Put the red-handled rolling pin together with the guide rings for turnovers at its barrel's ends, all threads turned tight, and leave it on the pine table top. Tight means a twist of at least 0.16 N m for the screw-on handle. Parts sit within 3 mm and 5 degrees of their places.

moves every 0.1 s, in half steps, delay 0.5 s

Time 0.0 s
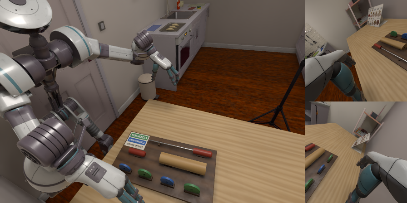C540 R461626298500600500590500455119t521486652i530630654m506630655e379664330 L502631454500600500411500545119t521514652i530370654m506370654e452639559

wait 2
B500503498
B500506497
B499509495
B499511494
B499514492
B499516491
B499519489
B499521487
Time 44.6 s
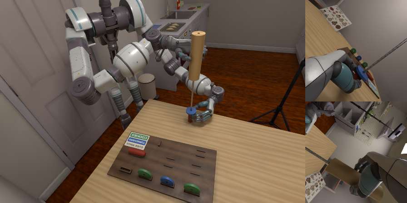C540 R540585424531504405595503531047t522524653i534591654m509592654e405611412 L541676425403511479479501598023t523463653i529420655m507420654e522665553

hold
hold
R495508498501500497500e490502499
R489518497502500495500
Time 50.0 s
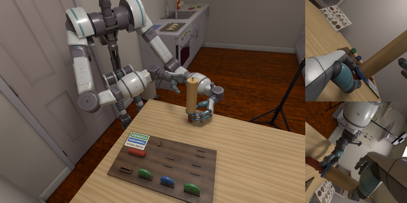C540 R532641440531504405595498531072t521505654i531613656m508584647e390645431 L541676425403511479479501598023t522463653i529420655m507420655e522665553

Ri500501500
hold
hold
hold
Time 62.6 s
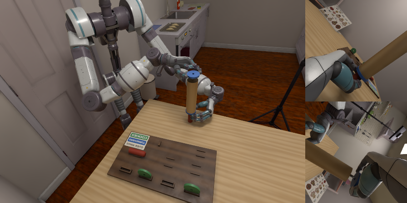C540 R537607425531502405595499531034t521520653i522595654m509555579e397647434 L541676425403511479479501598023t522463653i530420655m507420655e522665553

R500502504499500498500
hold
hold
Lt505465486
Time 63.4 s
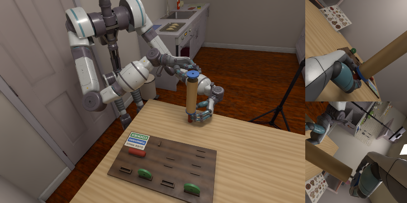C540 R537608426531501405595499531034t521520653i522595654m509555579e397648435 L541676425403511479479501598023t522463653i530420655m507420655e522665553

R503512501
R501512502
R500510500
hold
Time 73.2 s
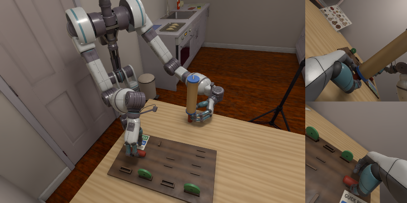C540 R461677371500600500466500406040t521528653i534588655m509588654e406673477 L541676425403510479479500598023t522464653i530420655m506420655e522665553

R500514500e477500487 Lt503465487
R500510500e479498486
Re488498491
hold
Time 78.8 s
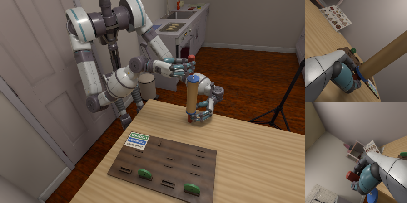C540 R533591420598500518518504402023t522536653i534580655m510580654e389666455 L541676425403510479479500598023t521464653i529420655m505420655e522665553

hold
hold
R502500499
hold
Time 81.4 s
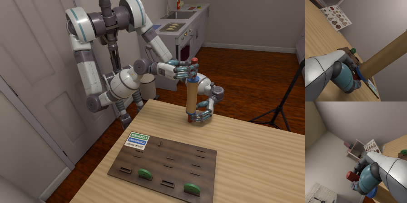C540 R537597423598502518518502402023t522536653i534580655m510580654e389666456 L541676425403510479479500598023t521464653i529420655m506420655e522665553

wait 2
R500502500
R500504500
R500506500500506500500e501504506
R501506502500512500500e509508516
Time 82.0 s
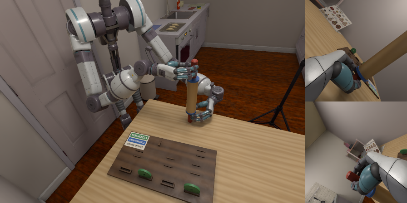C540 R537598423598502518518502402023t522536653i534580655m510580654e389667457 L541676425403510479479500598023t521464653i529420655m506420655e522665553

R501504506500522500500e523516533
R502504508500530500500e535518544
R502504508500536500500e543516545
R503504505501538502500e546510539
R505504504501536502500e547504532
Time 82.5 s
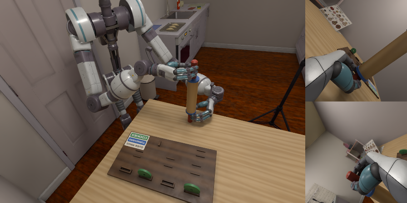C540 R537599423599502515515502401023t522536653i534580655m510580654e389667458 L541676425403510479479500598023t521464653i529420655m506420655e522665553

R506504506501536502500e546500523
R506504506500534500500e543494508
R505504504500530500500e537488496
R504502503501520502500e522486486
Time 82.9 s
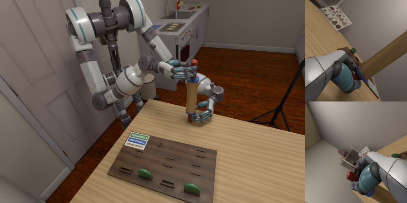C540 R536599423600501493493502400023t522536653i534580655m510580654e395670465 L540676425403510479479500598023t521464653i529420655m506420655e522665553

R503502501501510502500e510486481
hold
hold
Rt502526492i498486496m498487495
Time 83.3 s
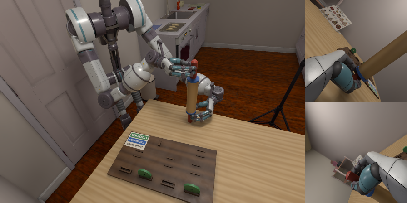C540 R537599424595501469469502405023t523536653i534580655m510580654e403670469 L540676425403510479479500598023t521464653i529420655m506420655e522665553

Rt501509498i499495499m499495499
Rt500499500i500501500m501500500
R501504497m501501500
Ri500501500
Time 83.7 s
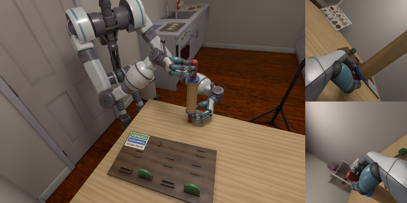C540 R537599424593502463463502407023t522536653i534580655m510580654e406668466 L540676425403510479479500598023t521464653i529420655m506420655e522665553

Rt500500499i500501500m500501500
Rt499498500i500503500m500503500
Rt499494500i500507500m499507500
Rt499491500i500509500m499509500
Rt499490500i500510500m499510500
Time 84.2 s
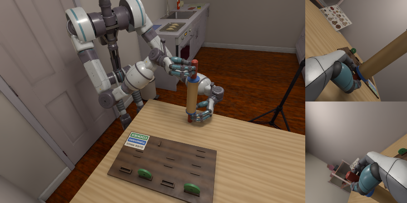C540 R537599424593502463463502407027t523533653i534581655m510581655e406668466 L541676425403510479479500598023t521464653i529420655m506420655e522665553

Rt500492500i500508500m500508500
hold
hold
Rt500499500
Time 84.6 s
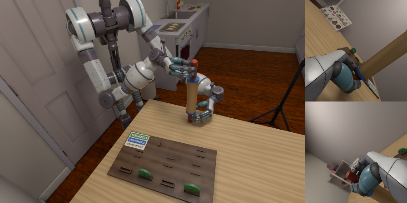C540 R537599424593502463463502407037t522530653i534587655m510587655e406668467 L540676425403510479479500598023t521464653i529421655m506420655e522665553

hold
hold
hold
R494500501
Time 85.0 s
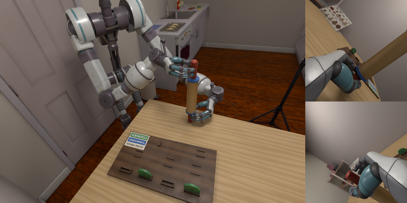C540 R537599424593502463463502407056t522520653i534596655m509596655e406668466 L540676425403510479479500598023t521464653i529421655m506420655e522665553

R485500506
R472500511
R465498512500498504500e474502489
R466488509505492518500e474476439
R473478501512486530500e480440388
R481472490513478541500e487416371
R487472484512472548500e498414387
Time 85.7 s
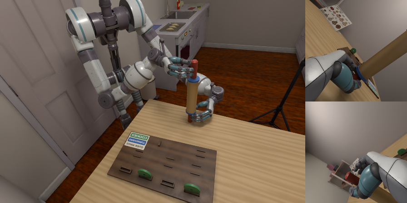C540 R535599425593502463463502407056t522520653i534596655m509596655e405668467 L541676425403510479479500598023t521464653i529421655m506420655e522665553

R495470482511464551500e506418406
R501468481509460550500e511416415
R508468477504456550500e510410417
R512470475501454547500e511404424
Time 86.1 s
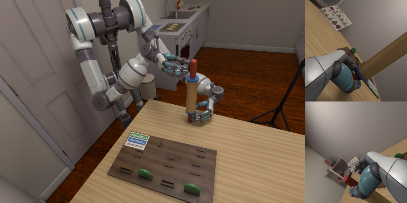C540 R528596426594517470469502405056t522520653i534596655m509596655e400664456 L540676425403510479479500598023t521464653i529421655m506420655e522665553

R516470475497452545500
R519474476494450544500
R523478483491446541500
R526480486486444537500
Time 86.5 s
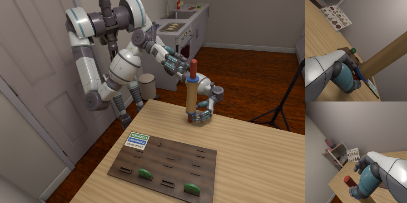C540 R527592424586550495494501400056t522520653i534596655m509596655e401647435 L540676425403510479479500598023t521464653i529421655m506420655e522665553

R527482487482442535500
R529484491480442531500
R528488496479440525500
R528490501477438521500
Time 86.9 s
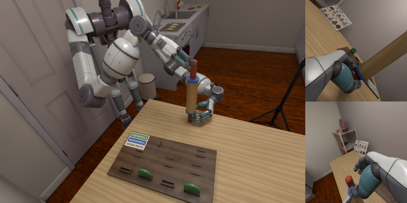C540 R529588420563576520529501404056t522520653i534596655m509596655e403627421 L540676425403510479479500598023t521464653i529421655m506420655e522665553

R524494503477436517500
R521494505477434512500
R515498508477434508500
R514496509478434505500
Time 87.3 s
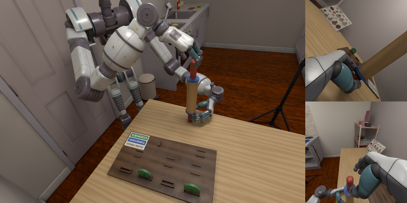C540 R533585419531591528565501424056t522520653i534596655m509596655e409610413 L540676425403510479479500598023t521464653i529421655m506420655e522665553

R509500509480432502500
R507500508484430500500
R506502506487428498500
R503500505489426497500
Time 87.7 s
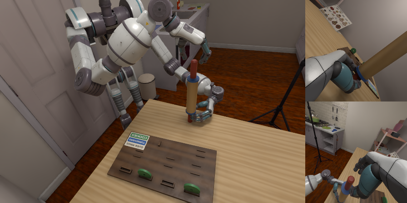C540 R537584420507597521593501462056t522520653i534596655m509596655e415599412 L540676425403510479479500598023t521464653i529421655m506420655e522665553

R502500504491424496500e518462499
R501500502494428497500e517450498
R500500500498442496500e515452499
R500502500499458498500e513462500
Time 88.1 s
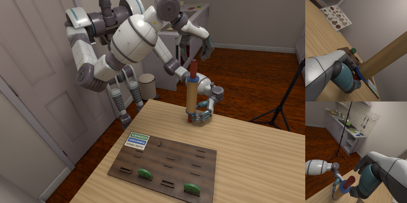C540 R538584422499600509599500512056t522520653i534596655m509596655e419593412 L540676425403510479479500598023t521464653i529421655m506420655e522665553

R501500497500478500500
hold
hold
R500500500500500500500
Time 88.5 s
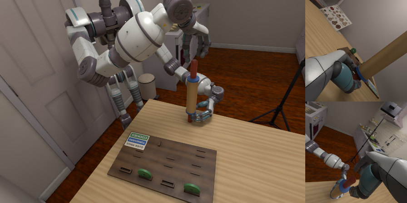C540 R538583422499600502580500561056t522520653i534596655m509596655e424586412 L540676425403510479479500598023t521464653i529421655m506420655e522665553

hold
hold
hold
hold
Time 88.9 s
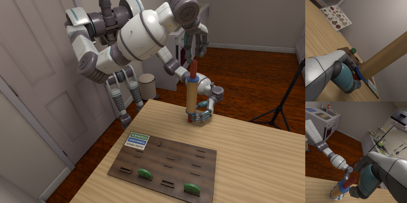C540 R538583422499600502570499571056t522520653i534596655m509596655e426581413 L540676425403510479479500598023t521464653i529421655m506420655e522665553

R501506502
R500514504t500502500i500497500m500498500
R501528506t500505500i500494500m500494500
R500538504t500508500i500491500m500491500
R501540502t500510500i500490500m500490500
R500536500t500510500i500489500m500490500e490516499
R502522499t500509500i500494500m500494500
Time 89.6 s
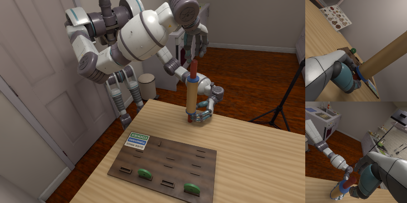C540 R538584423499600502570499571056t522520653i534596655m509596655e426582413 L540676425403510479479500598023t521464653i529421655m506420655e522665553

R502510499t500508500i500494500m500494500
Rt500503500m500495500
Ri499497499m500498499
R500502500t500509497i499495498m499495497
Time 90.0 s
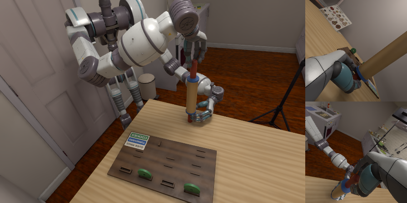C540 R538591424499600502570499571036t522529653i534585655m509586655e424587413 L540676425403510479479500598023t521464653i529421655m506420655e522665553

R500502500500504500500t501517494i499492497m499492496
R500502500498524501500t501516495i499493498
R500500500498550501500t501511497i499495499m500494498
R497500499500574500500t501512497
R497500499500590500500t501515496i499494498m500492497e453524485
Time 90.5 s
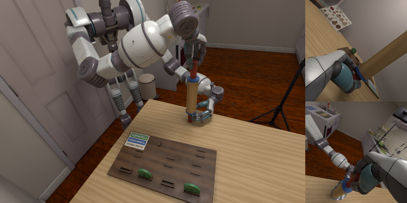C540 R538593424499600502570499571024t522535653i534578655m509580655e424587413 L541676425403510479479500598023t521464653i529420655m506420655e522665553

R499500498500598500500t501517495i499492498m499491497
R501502502500598500500
R502500504498598501500t502519495i499491498m500490497
R501500502498600501500
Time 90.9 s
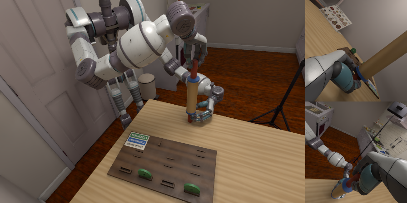C540 R538594424499600501581500558021t522537652i534577654m509580654e420589411 L541676425403510479479500598023t521464653i529420655m506420655e522665553

R502502499498604501500
R502502499499608503500
R504502503497606504500 Lt504464486i500523492
R504502503497588504500
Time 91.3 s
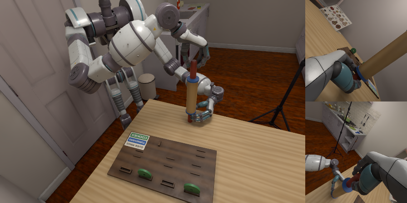C540 R538594424499600502600501494020t521537652i534576654m508579654e412591408 L540676425403510479479500598023t521464653i529421655m506420655e522665553

R504502503497570504500e551452518
R503502501497560504500e527394499
R502502499499562503500e519348497
R499502498502568504500t502518495i498493498e524336510
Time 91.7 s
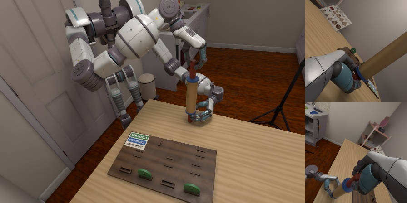C540 R538593424501600503569502428020t522537653i534576655m509579654e419588411 L540676425403510479479500598023t521464653i529421655m506420655e522665553

R502502499502572504500e534346529
R502502499499578503500e546358548
R504502498499592503500e560366570
R504502498501598502500e567386582
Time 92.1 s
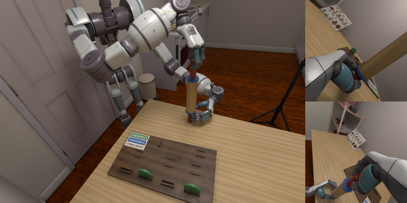C540 R538594425501600501521501402020t522537653i534576655m509579654e430577414 L540676425403510479479501598024t521464653i530421655m506420655e522665553

R504500498501586502500e561422574
R502500499501560502500t501511497i499495498m499494498e543456554
R502500499501530502500t500502500i500499500m500499500
R500500500500508500500t500499500i500501500m500501500
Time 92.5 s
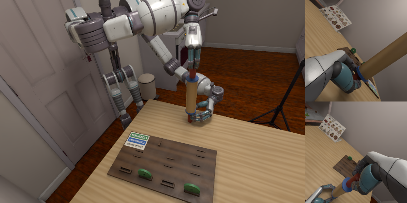C540 R538594425500600501469501405020t522537653i534576655m509579654e436545419 L540676425403510479479501598024t521464653i530421655m506420655e522665553

hold
Rt500500499i500501500m500501500
Rt500499500i500501500m500501500
Rt500496500i500504500m500504500
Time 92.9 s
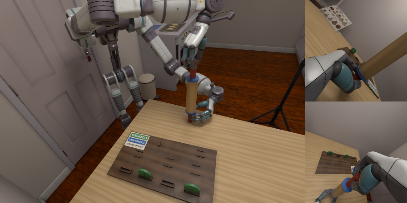C540 R538594424500600501421500439020t522537653i534576655m509579654e448527434 L540676425403510479479501598024t522464653i530421655m506420655e522665553

Rt500494500i499509499m500506499
Rt500496501i499508500m500504500
Rt500499500i500504500m500501500
R502502499500490500500t500498500i500503500m500502500
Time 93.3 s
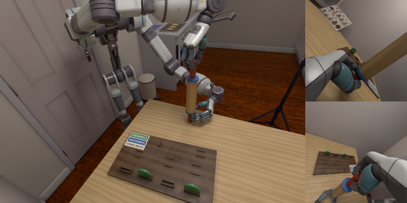C540 R538594424500600501419500442024t521535653i534578655m509581655e449527435 L540676425403510479479501598024t521464653i530421655m506420655e522665553

R502502499500468500500t500495500i500505500m500505500e480506479
R500500500500440500500
R497502499501414497500
R496496497501396497500e414466451
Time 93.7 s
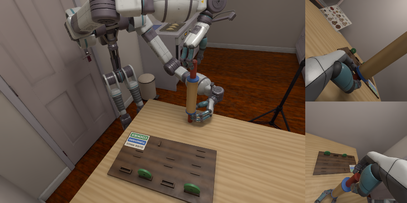C540 R538594424500600501419500442036t521530653i533586654m509586654e449527435 L541676425403510479479501598023t522464653i530421655m506420655e522665553

R496500500501388497500
R497500499501386497500e396488443
R499500498503388496500
R499498498503390496500e392520443
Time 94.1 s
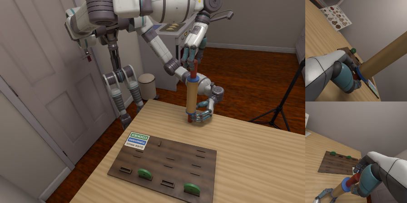C540 R539594424499600501434500425044t521526653i533590654m509591654e445527431 L541676425403510479479500598024t522464653i530421655m506420655e522665553

R499502498503392496500
R499500498502398495500e411544453
R498502496504408495500
R501500497504414495500e444550469
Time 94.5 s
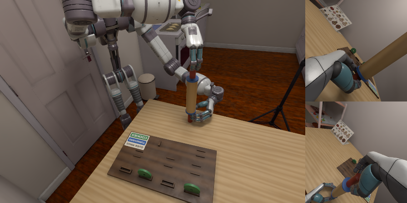C540 R538594424499600501506501400046t521525653i533591654m509591654e426523420 L540676425403510479479500598024t522464653i530421655m506420655e522665553

R503500496503420496500
R503500496503422496500
R501502497504424498500
R501500497504424498500e513592486
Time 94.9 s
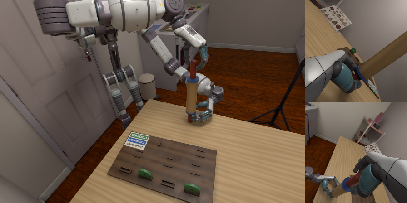C540 R538594424498600500574502433046t521525653i533591654m509591654e407529410 L540676425403510479479500598023t522464653i530420655m506420655e522665553

R503500496502424499500e536620494
R503504496503422501500e557632505
R504504498503436501500e557600512
R503504501503468501500
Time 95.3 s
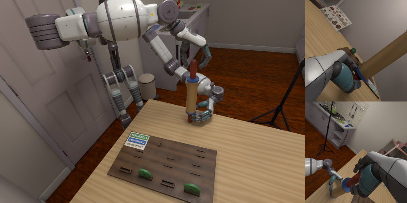C540 R538594424499600500599501487046t521525653i533591654m509591654e399539405 L540676425403510479479500598023t522464653i530420655m506420655e522665553

hold
hold
hold
hold
